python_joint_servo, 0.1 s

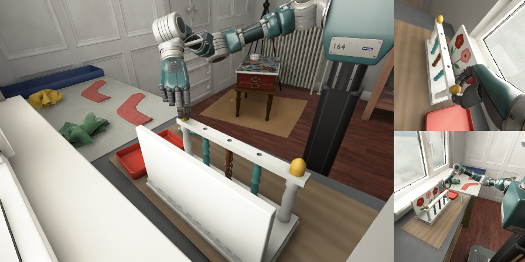R joints 56 51 -36 84 82 -80 -29, 605 -260 213, 0 -1 -100, 65 76 0, 26, tips 16 26 124, 23 67 125, 6 68 125, -10 41 58, -22 41 52. Torso joints 713. Base. Camera 952 134 484, -59 -59 -55, -68 73 -5
arm.servo_j([0.971, 0.881, -0.626, 1.466, 1.438, -1.391, -0.512])
arm.gripper.move(0.026)
arm.move_thumb(0.016, 0.026, 0.124)
arm.move_index(0.023, 0.067, 0.125)
arm.move_middle(0.006, 0.068, 0.125)
arm.move_ring(-0.010, 0.041, 0.058)
arm.move_little(-0.022, 0.041, 0.052)
torso.move(0.713)
base.move(0.000, 0.000, 0.000)

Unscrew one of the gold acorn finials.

arm.servo_j([0.915, 0.934, -0.646, 1.670, 1.137, -1.307, 0.112])
arm.gripper.move(0.027)
arm.move_thumb(0.016, 0.025, 0.124)
arm.move_index(0.023, 0.068, 0.125)
arm.move_middle(0.005, 0.068, 0.125)
arm.move_ring(-0.010, 0.041, 0.059)
arm.move_little(-0.022, 0.041, 0.054)
